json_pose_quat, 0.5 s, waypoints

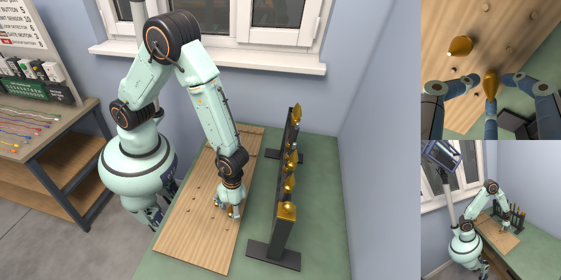R 383 -123 61, 0 0 -100, 100 4 0, 36, tips 0 -26 147, 23 13 146, -22 13 147. Base. Camera 488 -555 787, -27 70 -67, 95 32 -5
{"arm": {"position": [0.383, -0.123, 0.061], "rotation": [0.000, -0.693, -0.721, 0.000], "gripper": 0.036, "thumb": [0.000, -0.026, 0.147], "index": [0.023, 0.013, 0.146], "middle": [-0.022, 0.013, 0.147]}, "base": [0.000, 0.000, 0.000]}

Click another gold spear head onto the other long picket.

{"arm": {"position": [0.382, -0.123, 0.045], "thumb": [0.000, -0.027, 0.147], "middle": [-0.023, 0.013, 0.147]}}
